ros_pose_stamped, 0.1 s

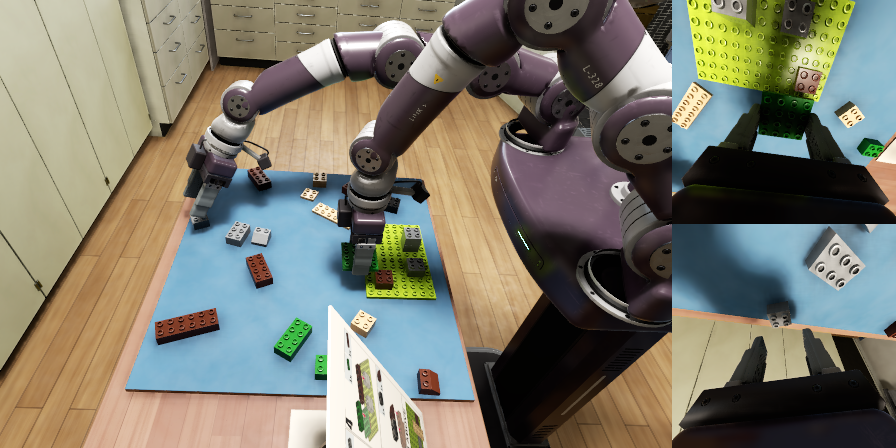R 734 -78 952, 45 22 -86, -44 90 0, 52. L 414 40 949, 0 0 -100, -3 100 0, 63. Base. Camera 495 541 1495, -5 -72 -69, -100 0 7
right_pose: {position: {x: 0.7336, y: -0.0776, z: 0.9518}, orientation: {x: -0.217, y: 0.941, z: 0.056, w: 0.254}}
right_gripper: {position: 0.0516}
left_pose: {position: {x: 0.4142, y: 0.0396, z: 0.9493}, orientation: {x: -0.016, y: 1.000, z: 0.001, w: 0.002}}
left_gripper: {position: 0.0627}
base: {forward: 0.0000, left: 0.0000, turn_left: 0.000}

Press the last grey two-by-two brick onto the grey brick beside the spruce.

right_pose: {position: {x: 0.7338, y: -0.0776, z: 0.9517}, orientation: {x: -0.217, y: 0.941, z: 0.056, w: 0.254}}
left_pose: {position: {x: 0.3789, y: 0.0584, z: 0.9506}, orientation: {x: -0.011, y: 1.000, z: 0.001, w: -0.003}}
left_gripper: {position: 0.0527}
base: {forward: -0.0001, left: -0.0001, turn_left: 0.000}
